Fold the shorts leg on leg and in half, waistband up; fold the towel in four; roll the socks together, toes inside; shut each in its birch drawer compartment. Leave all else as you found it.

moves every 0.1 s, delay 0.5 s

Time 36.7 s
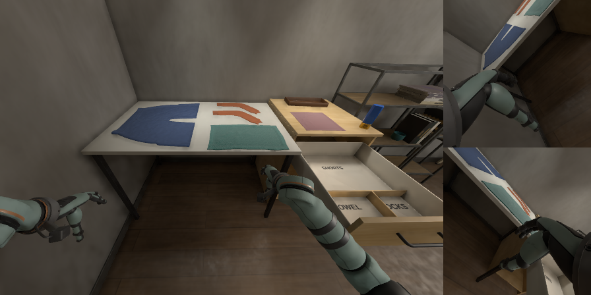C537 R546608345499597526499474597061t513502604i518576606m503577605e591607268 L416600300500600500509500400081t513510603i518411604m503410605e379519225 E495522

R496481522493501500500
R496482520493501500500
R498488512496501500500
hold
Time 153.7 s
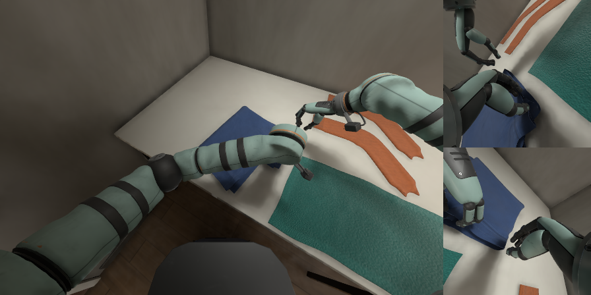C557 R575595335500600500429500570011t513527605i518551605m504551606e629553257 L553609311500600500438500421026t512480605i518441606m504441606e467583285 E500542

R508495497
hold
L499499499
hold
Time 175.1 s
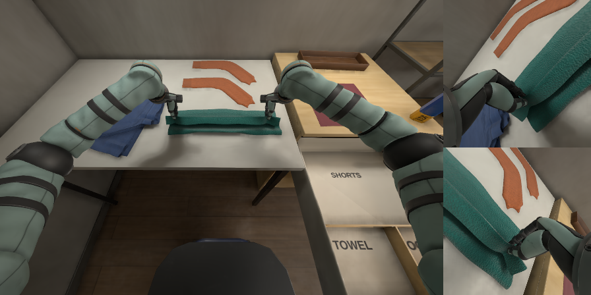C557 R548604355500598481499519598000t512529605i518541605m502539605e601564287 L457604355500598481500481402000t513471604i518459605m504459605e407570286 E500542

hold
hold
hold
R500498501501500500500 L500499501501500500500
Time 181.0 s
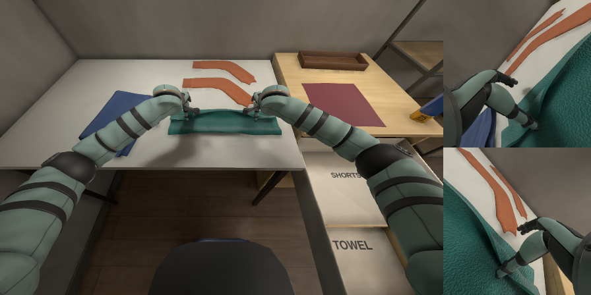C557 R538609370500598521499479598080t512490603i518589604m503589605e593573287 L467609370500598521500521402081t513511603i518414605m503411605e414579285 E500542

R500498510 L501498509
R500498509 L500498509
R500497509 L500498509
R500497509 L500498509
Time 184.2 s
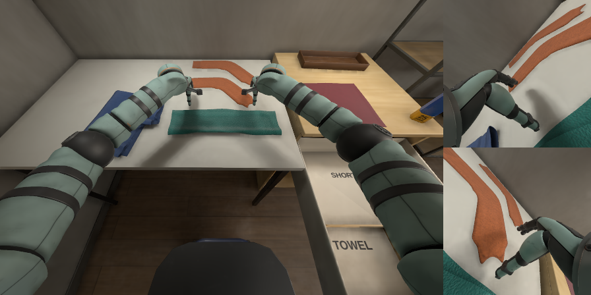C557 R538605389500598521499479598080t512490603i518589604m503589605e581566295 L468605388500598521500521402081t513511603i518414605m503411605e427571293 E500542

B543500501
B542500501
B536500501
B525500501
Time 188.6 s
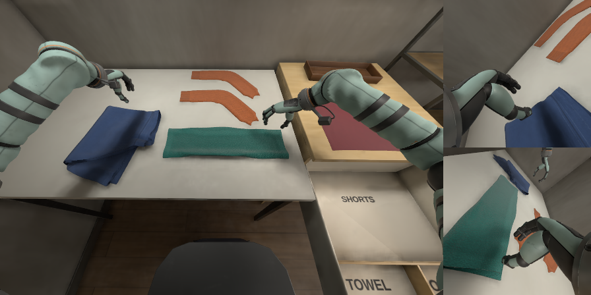C557 R551600338495600502404495527046t513510604i518568605m503568605e617563273 L416585361500599511500511401044t513489604i518432605m503432605e384561268 E500542

R500513494500492500500 L481497492
R500517496500494500500 L483498493499500500500
R500511497500497500500 L490498495
hold
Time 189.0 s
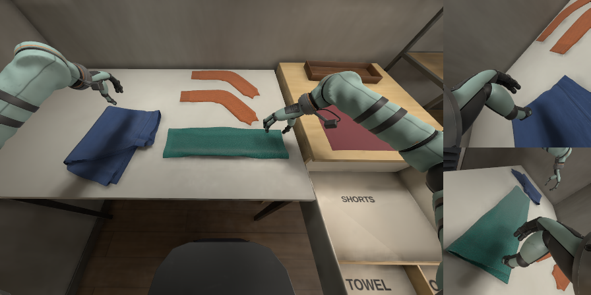C557 R551603334496600501401496509046t513510604i518568605m503568605e617565273 L408584358500600510500510400044t513489604i518432605m503432605e380559263 E500542

R501499499
L501498499
hold
R500498499
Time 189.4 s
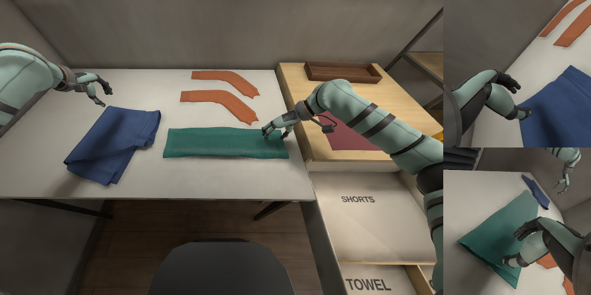C557 R551609332496600500400496500046t513510604i518568605m503568605e616568273 L401584355500600509500509400044t513489604i518432605m503432605e378557259 E500542

hold
R500498500
hold
hold
R500499499
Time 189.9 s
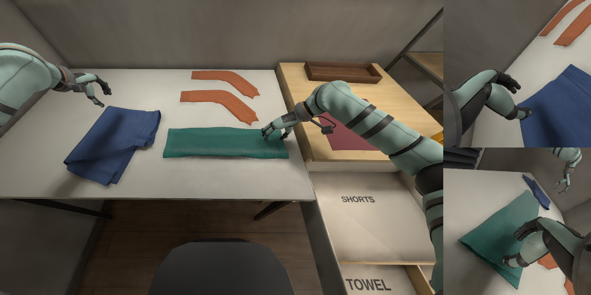C557 R551609332496600500400496500046t513510604i518568605m503568605e616568273 L401584355500600509500509400044t513489604i518432605m503432605e378557259 E500542

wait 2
R500500499
R500501499
R501501499
R501501499
R500502499
hold
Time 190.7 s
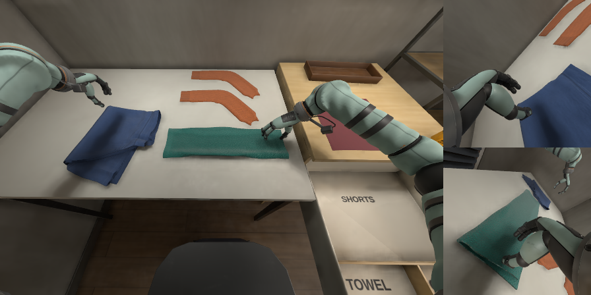C557 R551609332496600500400496500046t513510604i518568605m503568605e615568273 L401584355500600509500509400044t513489604i518432605m503432605e378557259 E500542

R500500499
R500500499
R500501499
R501501499
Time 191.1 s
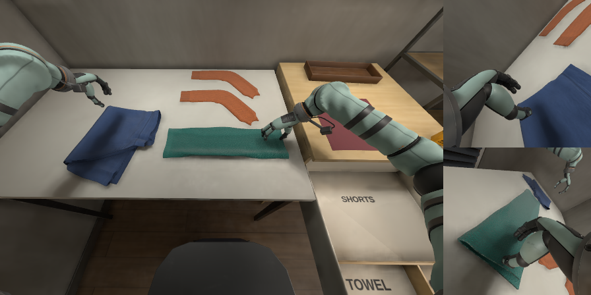C557 R551610332496600500400496500046t513510604i518568605m503568605e615569273 L401584355500600509500509400044t513489604i518432605m503432605e378557259 E500542

R501501499
R500500499
R500501499
R500502499
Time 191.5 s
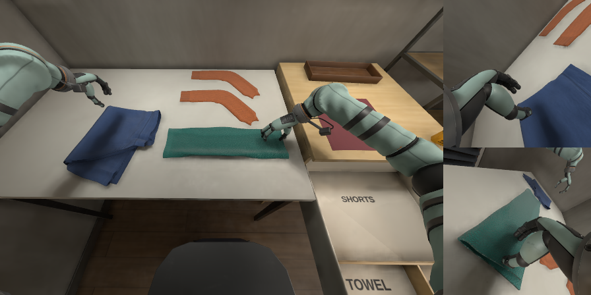C557 R551611332496600500400496500046t513510604i518568605m503568605e615569273 L401584355500600509500509400044t513489604i518432605m503432605e378557259 E500542

R500502499
hold
hold
R500501499t500505500i500495500m500495500
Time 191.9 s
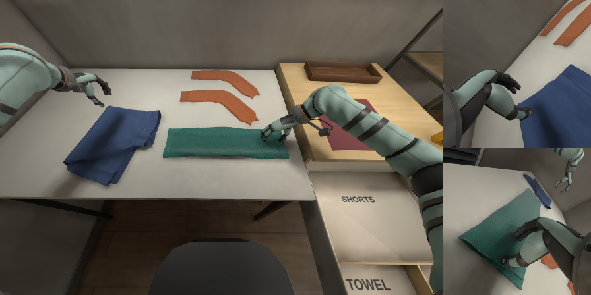C557 R551612332496600500400496500046t512510604i518568605m503569605e615570273 L401584355500600509500509400044t513489604i518432605m503432605e378557259 E500542

R499502499
R498502499i500495500
R498502499t501505500i500495500m500495500
R498502499i500495500m500495500
R498502499t501505500i500495500
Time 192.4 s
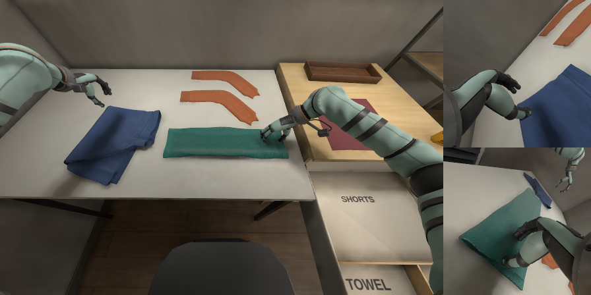C557 R551613332497600500400497500045t512510604i518568605m503568605e615570273 L401584355500600509500509400044t513489604i518432605m503432605e378557259 E500542

R498502499500500501500i500495500m500495500
R498502499500500502500t500505500i500495500m500495500
R498503499t500505500i500495500
R498503499i500494500m500495500
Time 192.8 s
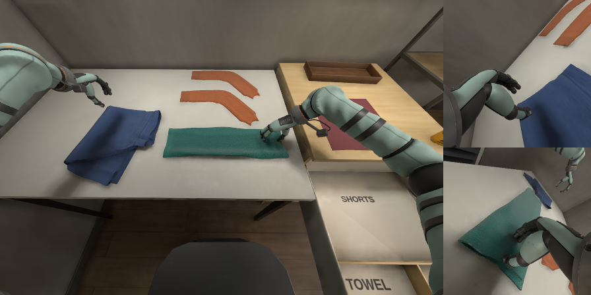C557 R550613333497600500400497500037t512512604i518562605m503562605e614570274 L401584355500600509500509400044t513489604i518432605m503432605e378557260 E500542

R499503499500499502500t501505500i500494500m500495500
R499503499t501506500i500494500m500495500
R498503499499500502500i500493500m500495500
R498503499499500503500t501506500i500493500m500495500
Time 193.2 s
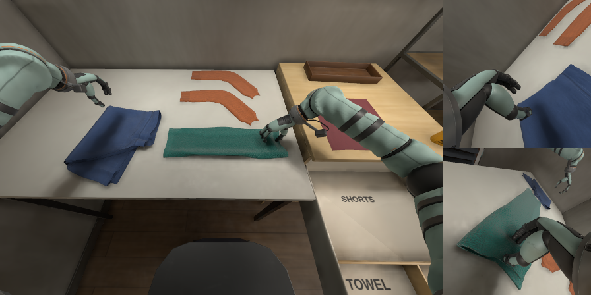C557 R549613333495600500400495500030t512514604i518557606m503558605e614571274 L401584355500600509500509400044t513489604i518432605m503432605e378557260 E500542

R498502499500500503500t501506500i500493499m500495500
R498502499500500503500t500506500i500492499m500495500
R498503498t500507500i500492499m500495500
R499503498t500502500m500495500
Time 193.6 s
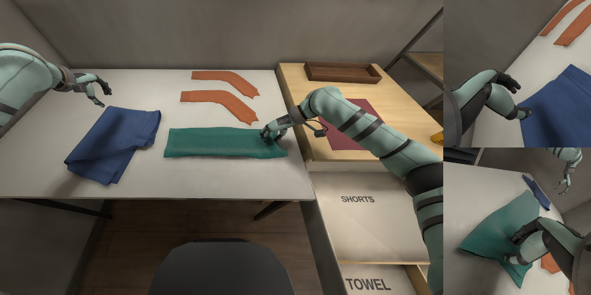C557 R548613333493600500400493500022t512517605i518551606m503552605e613571274 L401584355500600509500509400044t513489604i518432605m503432605e378557260 E500542

Ri500493498m500494500
R500502499m500494499
Rm500494499
R501503499t502510498i499495498m500497498
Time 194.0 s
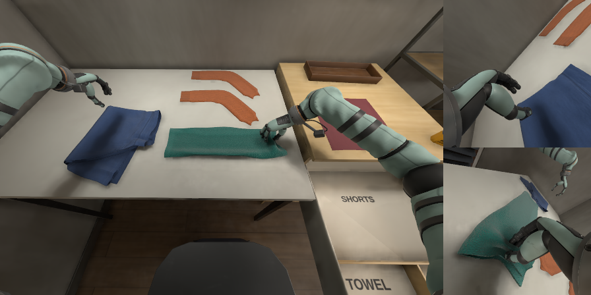C557 R547612333490600500400490500014t512520605i518545606m503547606e613572274 L401584355500600509500509400044t513489604i518432605m503432605e378557260 E500542

Rt503522494i498488494m501494496
Rt504533488i497481490m501490494
Rt505534486i497479488m501489494
hold
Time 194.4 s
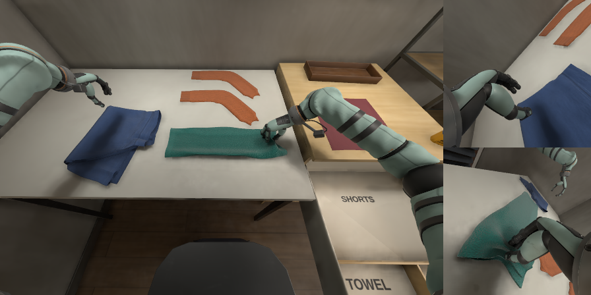C557 R547612332490600500400490500010t512519605i519541605m503542606e613572274 L401584355500600509500509400044t513489604i518432605m503432605e378557260 E500542

hold
hold
Rm499489494
R500498499500500500500t505532486
R499496499i496479488
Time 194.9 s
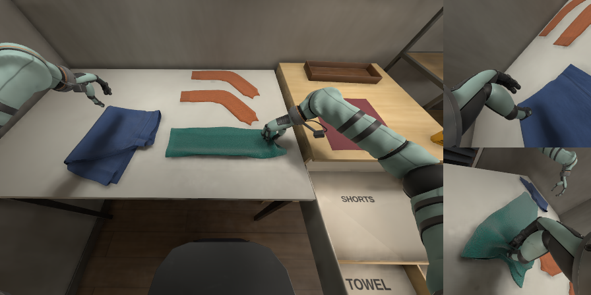C557 R547612333490600500400490500005t511524604i517541605m505542605e613572274 L401584355500600509500509400044t513489604i518432605m503432605e378557260 E500542

R498494498m499488494
R498491498500500499500
R498489498t505532486
R497488498t505533486i496479488m500487493
R497488499500499499500
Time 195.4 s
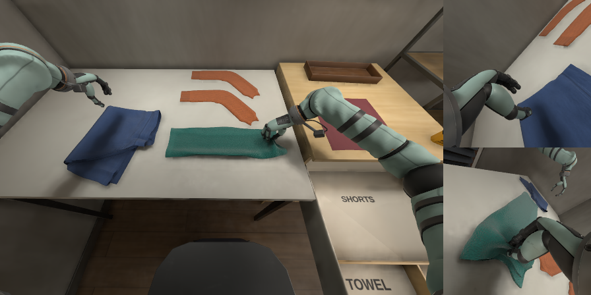C557 R547612332490600500400490500004t511524604i518540605m505542605e613572274 L401584355500600509500509400044t513489604i518432605m503432605e378557259 E500542

R497488499
R497488499500500499500t505534485
R496488499500500498500
R495488499500500498500
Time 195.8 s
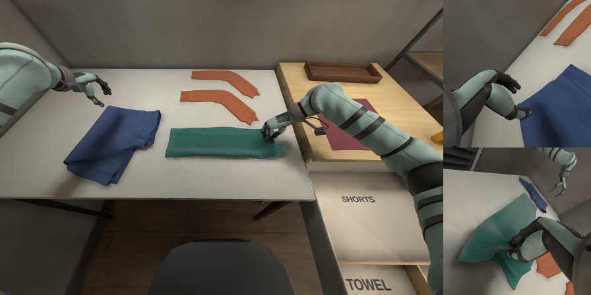C557 R545608332491600500400491500004t511524604i518540605m504541606e614570275 L401584355500600509500509400044t513489604i518432605m503432605e378557259 E500542

R495489499500500498500
R495489499500500498500
R495489499m501487493
R495489499500500499500
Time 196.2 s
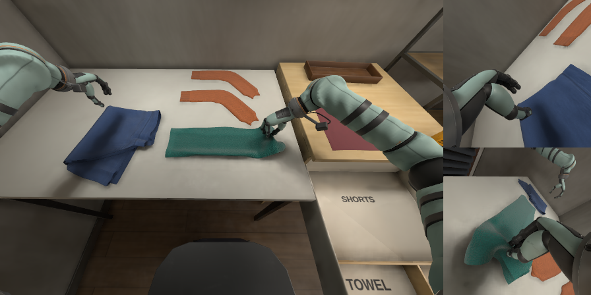C557 R544603332494600500400494500003t511524604i518540605m504541606e613567276 L401584355500600509500509400044t513489604i518432605m503432605e378557259 E500542

R495490499500500498500
R495491499
R495492499500500499500
R496493499500500499500
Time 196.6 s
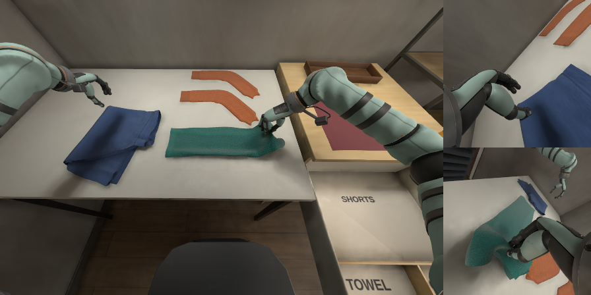C557 R541599332496600500400496500003t511524604i518540605m504541606e612564279 L401584355500600509500509400044t513489604i518432605m503432605e378557259 E500542

hold
hold
hold
hold
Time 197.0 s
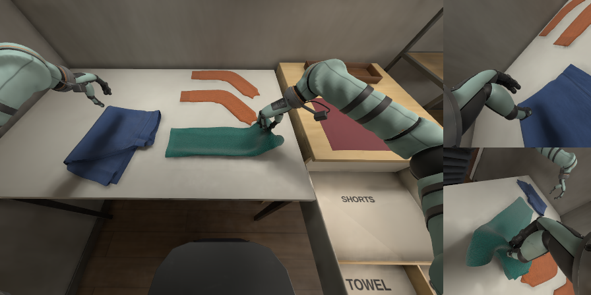C557 R539595332499600500400499500003t511524605i518540605m504540606e611562281 L401584355500600509500509400044t513489604i518432605m503432605e378557259 E500542

hold
R501499499
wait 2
R497494498500500499500
R492489498
R490487499501500499500
R490488499
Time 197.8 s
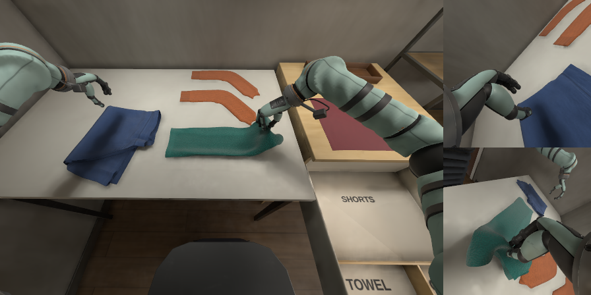C557 R539595332499600500400499500003t511524605i518540605m504540606e610561281 L401584355500600509500509400044t513489604i518432605m503432605e378557259 E500542

R490488498500500499500
R490488498
R490488499500500499500
R489489499
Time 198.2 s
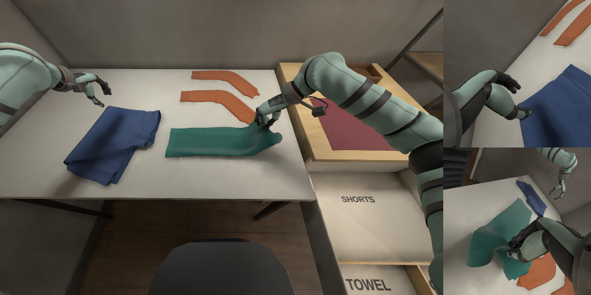C557 R536591332501600500400501500003t511524605i518540605m504540606e609559283 L401584355500600509500509400044t513489604i518432605m503432605e378557259 E500542

R488490499500500499500
R488491498
R488491498500500499500
R487491499
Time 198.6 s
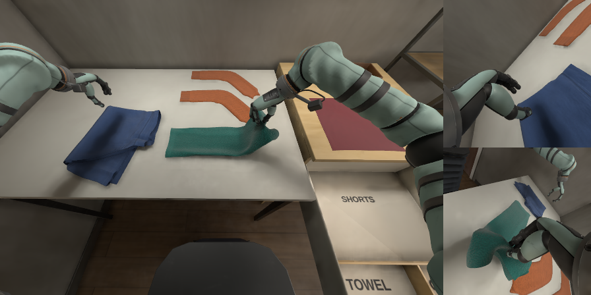C557 R531587332502600500400502500003t511524605i518540605m504540606e606556286 L401584355500600509500509400044t513489604i518432605m503432605e378557259 E500542

R486492499501500499500
R485493499
R484493499500500499500
R484492499500500498500
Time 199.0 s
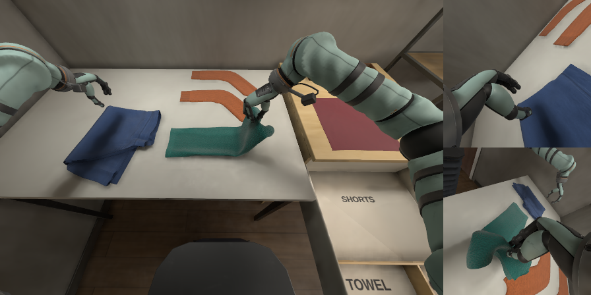C557 R526583331504600500400504500003t511524605i518539605m504540606e602554289 L401584355500600509500509400044t513489604i518432605m503432605e378557259 E500542

R483493499
R482494498500500499500
R482494498500500499500
R482495499501500499500
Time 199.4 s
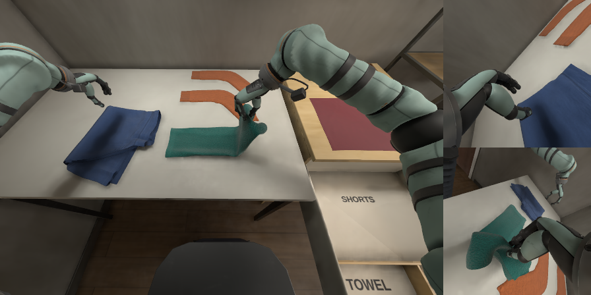C557 R519580332505600500400505500003t511524605i518539605m504540606e597552292 L401584355500600509500509400044t513489604i518432605m503432605e378557259 E500542

R482497499501500499500
R482499499500500499500
R482500499500500499500
R482502499500500498500
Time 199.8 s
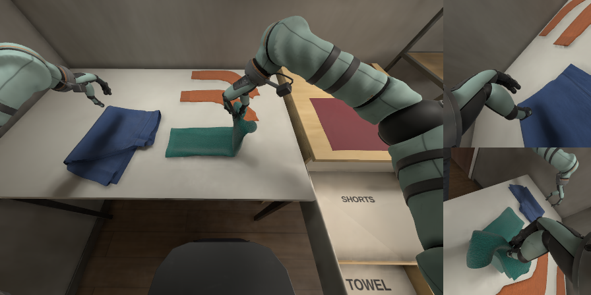C557 R511578331508600500400508500003t511524605i518539605m504540606e590549295 L401584355500600509500509400044t513489604i518432605m503432605e378557259 E500542

R482503499
R482504498501500499500
R483506498501500499500
R484506499500500499500
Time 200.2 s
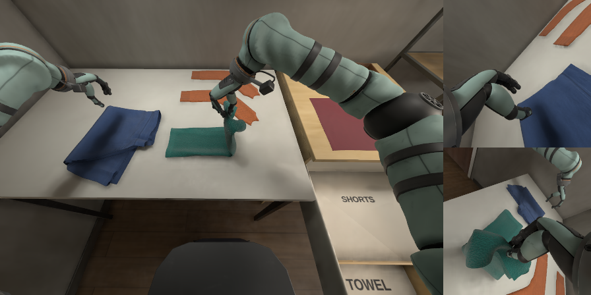C557 R502578331510599500401510500003t511524605i518539605m504540606e583548298 L401584355500600509500509400044t513489604i518432605m503432605e378557259 E500542

R484506499500500498500
R484506499
R485507499501500499500
R486508498501500499500
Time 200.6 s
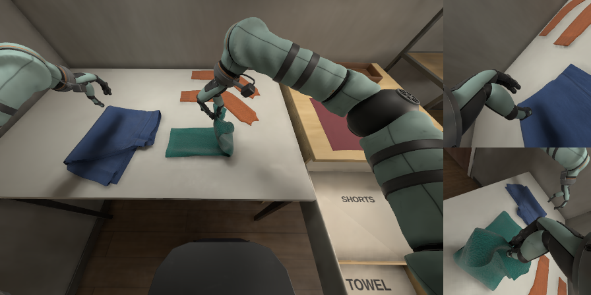C557 R494581331513599500401513500003t511524605i518539605m504540606e575548300 L401584355500600509500509400044t513489604i518432605m503432605e378557259 E500542

R487508499500500498500
R487509499
R488510498500500499500
R489510499501500499500
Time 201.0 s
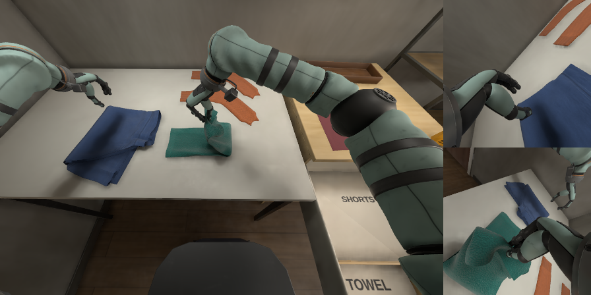C557 R487585331515599500401515500003t511524605i518539605m504540606e567549301 L401584355500600509500509400044t513489604i518432605m503432605e378557259 E500542

R490510499501500499500
R491511498500500499500
R493511499500500499500
R494510499
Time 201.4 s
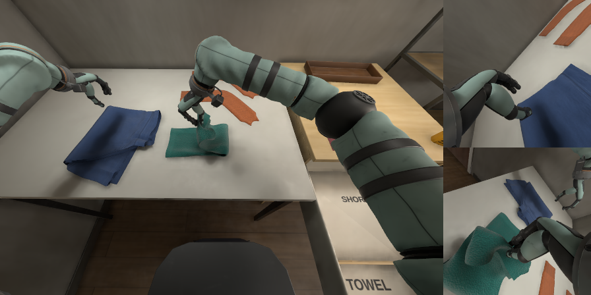C557 R481589331518598500402518500003t511524605i518539604m504540606e561551301 L401584355500600509500509400044t513489604i518432605m503432605e378557259 E500542

R495510499501500499500
R496511499
R496512498
R496512498
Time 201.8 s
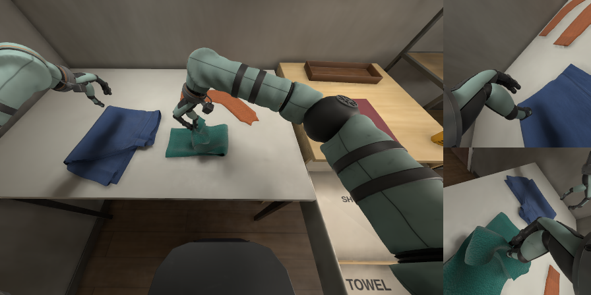C557 R477595331519598500402519500003t511524605i518539604m504540606e556553300 L401584355500600509500509400044t513489604i518432605m503432605e378557259 E500542

R496511499500500499500
R497511499
R499506499
R501501499
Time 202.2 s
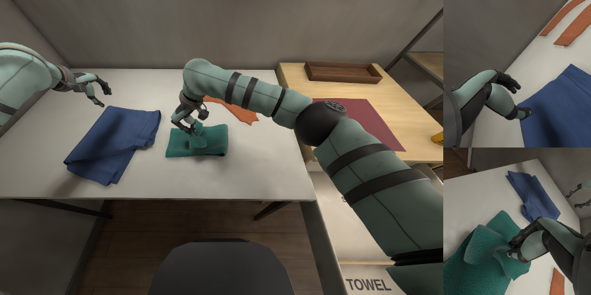C557 R474601331520598501402520500003t511524605i518539604m504540606e553556300 L401584355500600509500509400044t513489604i518432605m503432605e378557259 E500542

hold
hold
hold
hold
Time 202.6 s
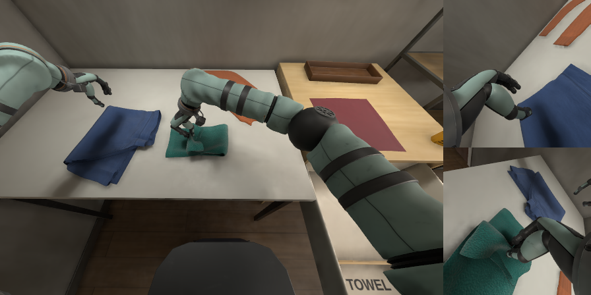C557 R472605331521598500402521500003t511523605i518539604m504540606e550558299 L401584355500600509500509400044t513489604i518432605m503432605e378557259 E500542

R497498499500500502500t505531488i497485492m501492495
R494498499499500503500t502510498i500506501m499511501
R496498498500499503500t502484501i502534503m500530502
R499497498500499504500t502475500i500539501m500535501
R501497499500500504500t502470499i499535498m501527499 L501498499
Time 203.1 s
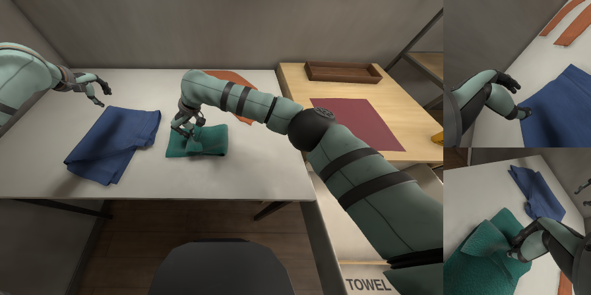C557 R472606332521598501402521500003t511523605i518539604m504540606e550558299 L401584355500600509500509400044t513489604i518432605m503432605e378557259 E500542

R502498499500500504500t500482499i498517497m501514498
R503498499500500504500t500494499m501508498
R503498499500500505500i499500500
R504498499500500505500i500499500
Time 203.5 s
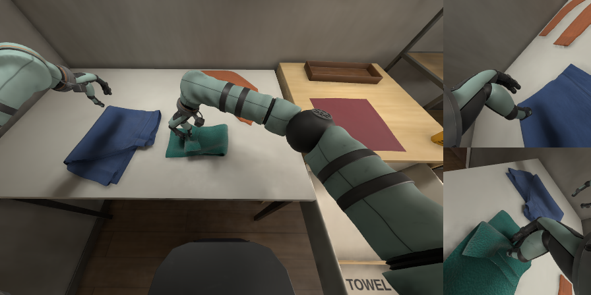C557 R470605331516599500401516499036t513515606i519564608m502563608e550560298 L401584355500600509500509400044t513489604i518432605m503432605e378557259 E500542

R504498499500500505500
R503498499500500505500
R504498498500500505500
R504498498500500505500
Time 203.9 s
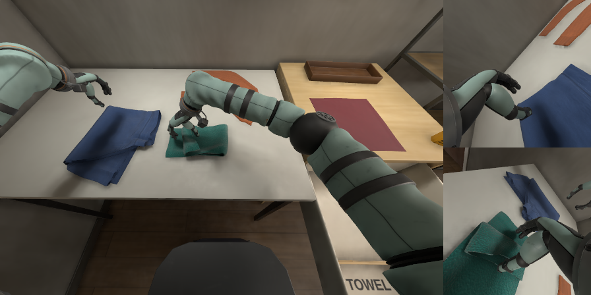C557 R471605332510600500400510499069t513498605i517581605m503579606e553562298 L401584355500600509500509400044t513489604i518432605m503432605e378557259 E500542

R504497498500500505500
R504497498500500505500
R504498498500500504500
R505498498500500504500
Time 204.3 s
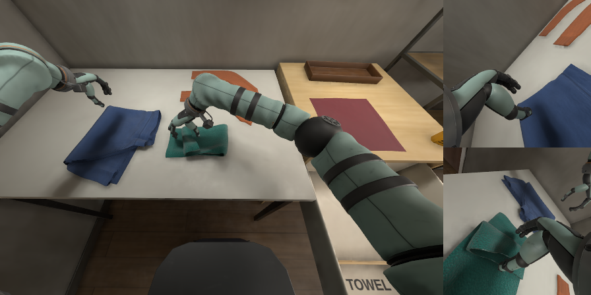C557 R472605331502600500400502499068t513499605i518580605m503580606e557565298 L401584355500600509500509400044t513489604i518432605m503432605e378557259 E500542

R505497497500500505500
R504497497500500505500
R504498497500500504500
R504498498500500504500
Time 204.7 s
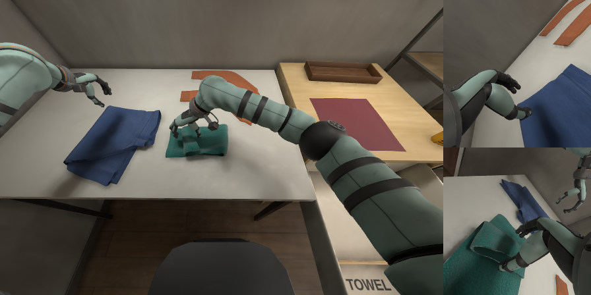C557 R473605331496600500400496499068t513499605i518580605m503580606e561567297 L401584355500600509500509400044t513489604i518432605m503432605e378557259 E500542

R505498498500500504500
R505498497500500504500
R504497497500500503500
R503498498500500502500
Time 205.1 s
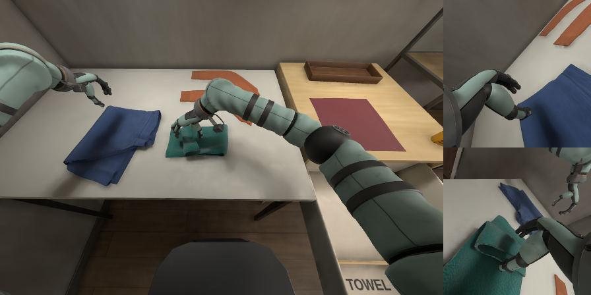C557 R474604330489599500401489500068t513499605i518580605m503580606e565570296 L401584355500600509500509400044t513489604i518432605m503432605e378557259 E500542

hold
hold
hold
R498500499500500501500t500494500i500506500m500506500
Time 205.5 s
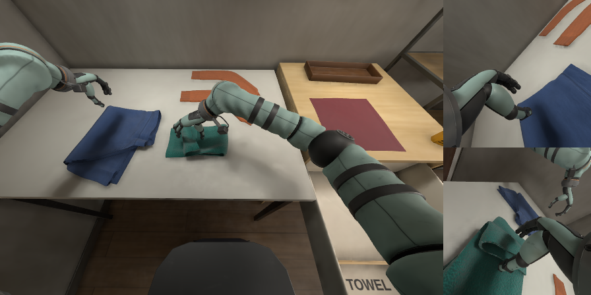C557 R475604330483599500401483500068t513499605i518580605m503580606e568572295 L401584355500600509500509400044t513489604i518432605m503432605e378557259 E500542

R496501500500500502500t500491499i500507500m500510500
R495502500500500502500
R494502499500500502500i500504499
R495501499500500502500
R495500500500501502500
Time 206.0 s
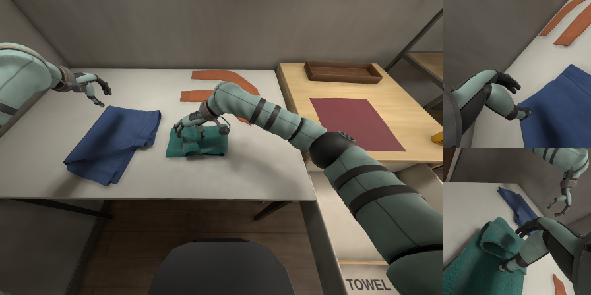C557 R475604330482598500402482500069t513498605i518580605m503580606e568573295 L401584355500600509500509400044t513489604i518432605m503432605e378557259 E500542

R494500499
R494499499501500501500
R493498500
R493498499
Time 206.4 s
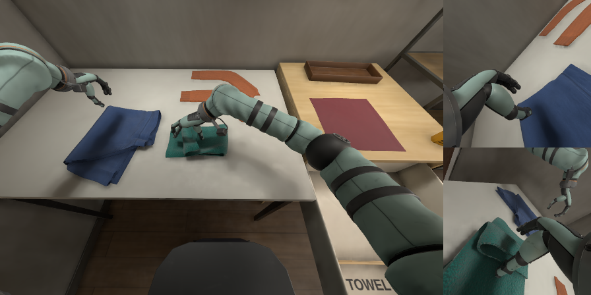C557 R473605330479598499402479500080t513490603i518588605m503590606e566575294 L401584355500600509500509400044t513489604i518432605m503432605e378557259 E500542

R493498499
R493498499
R492498499500500501500
R492498499
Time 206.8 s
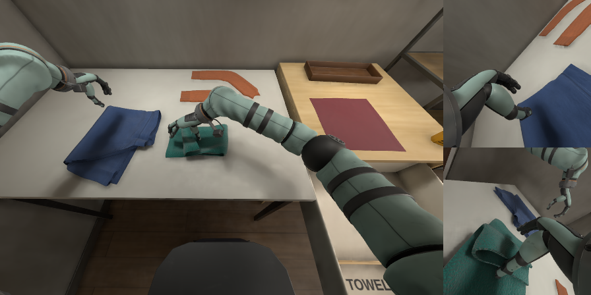C557 R469606331478597500403478500080t513490603i518588605m503590606e563575294 L401584355500600509500509400044t513489604i518432605m503432605e378557259 E500542

R492498499
R491498499
R491498499
R492497499
